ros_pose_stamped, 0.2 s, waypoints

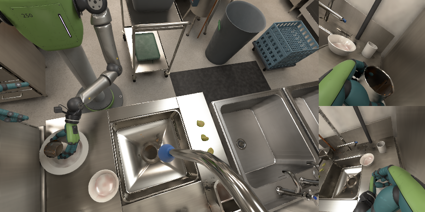R 487 -99 341, 3 79 -61, 93 -25 -28, 96, tips 15 -12 123, 21 106 124, 4 106 125, -13 107 122, -28 104 102. L 634 -121 107, 38 -86 -34, -91 -40 0, 66, tips 16 -6 124, 21 -86 125, 4 -88 125, -12 -89 121, -28 -87 110. Camera 799 205 882, -28 25 -93, 33 93 15
right_pose: {position: {x: 0.4868, y: -0.0987, z: 0.3413}, orientation: {x: -0.746, y: -0.497, z: -0.260, w: 0.359}}
right_gripper: {position: 0.0960}
right_thumb: {thumb_x: 0.0149, thumb_y: -0.0120, thumb_z: 0.1231}
right_index: {index_x: 0.0211, index_y: 0.1056, index_z: 0.1242}
right_middle: {middle_x: 0.0039, middle_y: 0.1063, middle_z: 0.1253}
right_ring: {ring_x: -0.0126, ring_y: 0.1067, ring_z: 0.1216}
right_little: {little_x: -0.0282, little_y: 0.1043, little_z: 0.1022}
left_pose: {position: {x: 0.6345, y: -0.1211, z: 0.1071}, orientation: {x: 0.686, y: -0.447, z: 0.481, w: 0.314}}
left_gripper: {position: 0.0661}
left_thumb: {thumb_x: 0.0155, thumb_y: -0.0062, thumb_z: 0.1243}
left_index: {index_x: 0.0206, index_y: -0.0862, index_z: 0.1249}
left_middle: {middle_x: 0.0037, middle_y: -0.0884, middle_z: 0.1253}
left_ring: {ring_x: -0.0123, ring_y: -0.0891, ring_z: 0.1214}
left_little: {little_x: -0.0276, little_y: -0.0868, little_z: 0.1097}

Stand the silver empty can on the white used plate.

left_pose: {position: {x: 0.6345, y: -0.1239, z: 0.0845}, orientation: {x: 0.686, y: -0.447, z: 0.481, w: 0.313}}
left_gripper: {position: 0.0511}
left_thumb: {thumb_x: 0.0164, thumb_y: -0.0274, thumb_z: 0.1233}
left_index: {index_x: 0.0210, index_y: -0.0739, index_z: 0.1247}
left_middle: {middle_x: 0.0039, middle_y: -0.0811, middle_z: 0.1244}
left_ring: {ring_x: -0.0124, ring_y: -0.0868, ring_z: 0.1215}
left_little: {little_x: -0.0275, little_y: -0.0868, little_z: 0.1098}
